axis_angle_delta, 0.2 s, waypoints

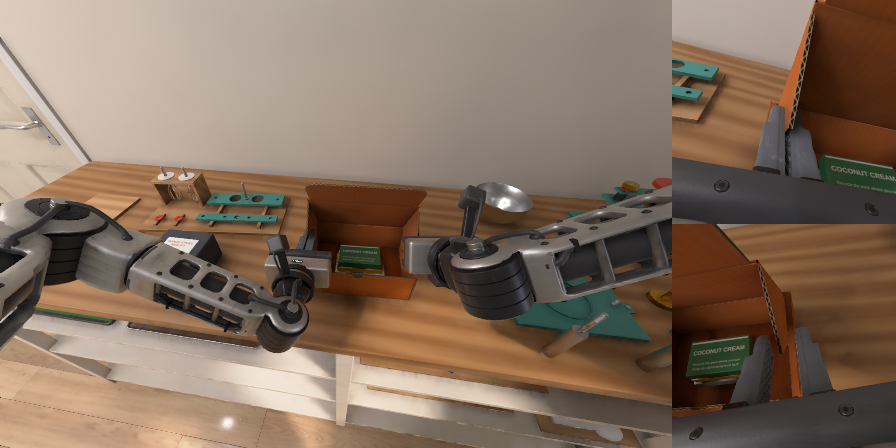R 434 -161 158, 81 -4 -58, -2 -100 3, 21. L 487 57 122, 99 -9 -14, -9 -100 0, 2. Base. Head 0 42. Camera 123 0 484, 74 0 -67, 0 -100 0

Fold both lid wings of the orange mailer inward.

right position: -0.4 -2.0 3.3; rotation: -0.30 0.67 0.67 14.8; gripper: 3.1
left position: 0.0 0.0 -0.1; rotation: 0.18 0.60 0.78 0.7; gripper: 0.0
base: 0.0 0.0 0.0
